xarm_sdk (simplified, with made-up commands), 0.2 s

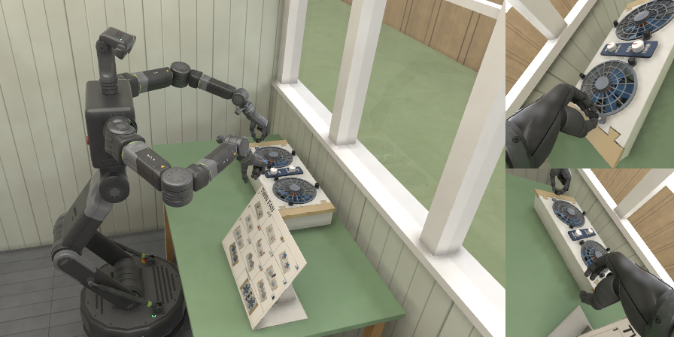R 485 -261 1034, 1 0 -100, 86 50 0, 30, tips 15 25 124, 23 69 125, 7 69 125, -10 41 66, -22 40 59. L 653 165 958, -1 0 -100, -86 50 1, 8, tips 15 -34 124, 24 -57 125, 6 -57 126, -10 -43 56, -22 -42 51. Base. Camera 18 -1624 2006, 28 79 -54, 96 -29 6
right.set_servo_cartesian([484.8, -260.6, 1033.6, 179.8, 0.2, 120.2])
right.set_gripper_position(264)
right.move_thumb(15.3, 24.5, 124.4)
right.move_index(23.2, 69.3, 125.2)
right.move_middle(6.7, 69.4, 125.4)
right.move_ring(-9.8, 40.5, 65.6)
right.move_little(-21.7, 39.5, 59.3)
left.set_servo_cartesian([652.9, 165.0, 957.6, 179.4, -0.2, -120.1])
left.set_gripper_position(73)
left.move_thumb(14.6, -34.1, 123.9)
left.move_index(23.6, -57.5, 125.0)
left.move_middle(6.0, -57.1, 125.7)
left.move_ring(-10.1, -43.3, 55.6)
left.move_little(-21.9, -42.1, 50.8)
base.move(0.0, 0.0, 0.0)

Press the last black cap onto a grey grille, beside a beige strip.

right.set_servo_cartesian([484.8, -260.5, 1032.8, 179.8, 0.2, 120.2])
right.set_gripper_position(265)
right.move_thumb(15.6, 25.0, 124.4)
right.move_index(23.2, 69.2, 125.1)
right.move_middle(6.7, 70.1, 125.1)
right.move_ring(-9.9, 40.9, 64.9)
right.move_little(-21.3, 39.5, 58.6)
left.set_servo_cartesian([654.3, 164.9, 955.9, 179.5, 0.1, -120.1])
left.set_gripper_position(0)
left.move_thumb(17.5, -56.0, 115.2)
left.move_index(21.1, -45.5, 120.1)
left.move_middle(5.4, -46.0, 119.7)
left.move_ring(-10.2, -43.6, 55.4)
left.move_little(-21.3, -41.7, 51.2)
